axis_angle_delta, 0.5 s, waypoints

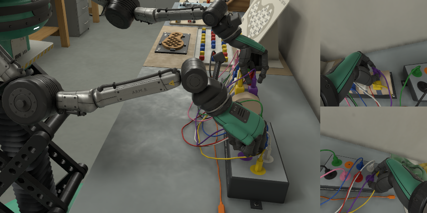R 669 -230 87, 10 25 -96, 95 -31 2, 11, tips 15 29 124, 15 65 125, 6 43 76, -10 41 64, -22 40 57. L 714 47 132, 13 -27 -95, -95 -31 -4, 8, tips 16 -31 124, 15 -65 125, 7 -44 73, -10 -40 67, -21 -39 59. Base. Camera 555 -814 508, -12 86 -49, 99 14 1

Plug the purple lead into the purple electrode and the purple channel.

right position: 0.0 -0.5 5.3; rotation: -0.83 0.11 0.55 2.1; gripper: 1.0; thumb: 0.0 0.0 0.0; index: 0.0 0.0 0.0; middle: 0.0 0.0 0.0; ring: 0.0 -0.1 0.2; little: 0.1 -0.1 0.3
left position: -0.2 0.8 5.2; rotation: 0.84 0.35 -0.41 2.4; gripper: 1.5; thumb: -0.1 0.8 0.1; index: 0.0 0.0 0.0; middle: 0.0 0.0 0.1; ring: 0.0 -0.1 0.1; little: 0.0 0.0 0.0
base: 0.0 0.0 0.0
